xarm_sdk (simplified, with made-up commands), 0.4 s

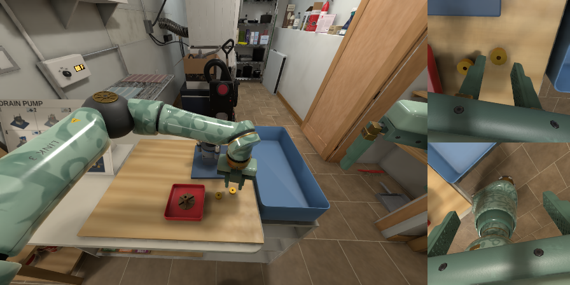R 381 -267 285, 0 0 -100, -32 -95 0, 110. L 462 -9 62, 0 0 -100, -4 -100 0, 34. Camera 178 14 493, 75 12 -65, 16 -99 0
right.set_servo_cartesian([381.5, -267.0, 284.6, -179.9, 0.3, -18.7])
right.set_gripper_position(850)
left.set_servo_cartesian([462.5, -8.6, 62.4, -179.8, -0.2, -2.4])
left.set_gripper_position(265)

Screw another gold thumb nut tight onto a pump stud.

right.set_servo_cartesian([381.8, -267.0, 284.5, -179.9, 0.3, -18.7])
left.set_servo_cartesian([461.6, -8.3, 29.9, -179.8, -0.2, -2.4])
